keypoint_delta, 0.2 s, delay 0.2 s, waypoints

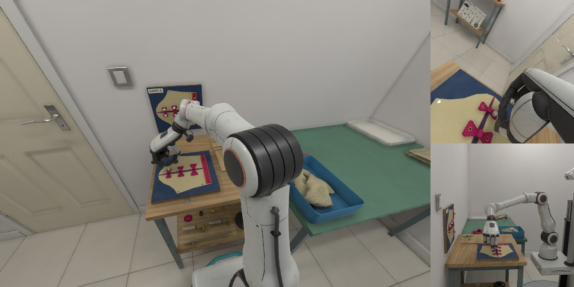R -227 496 492, -1 100 0, -98 0 -21, 0, tips 24 58 154, 28 73 156, 9 64 89, -14 61 79, -31 59 73. Base. Head -14 37. Camera 553, 0 60 80, 100 0 0

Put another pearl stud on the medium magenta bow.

R525475505499501500499501500t500493500i499509500m500499508r500497509l501498504 B500500500
